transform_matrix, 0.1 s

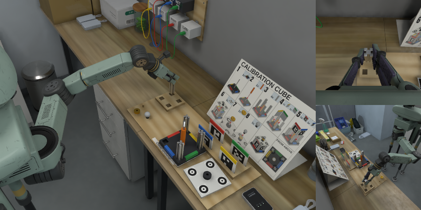R 865 260 142, 69 3 -72, 5 -100 0, 19. Base. Camera 250 -649 985, 37 63 -68, 86 -50 1
matrix: 0.720 0.047 0.692 0.865 0.033 -0.999 0.034 0.260 0.693 -0.001 -0.721 0.142; gripper: 0.019
base: 0.000 0.000 0.000

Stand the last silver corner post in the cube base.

matrix: 0.721 0.046 0.691 0.839 0.033 -0.999 0.032 0.225 0.692 0.000 -0.722 0.159; gripper: 0.009
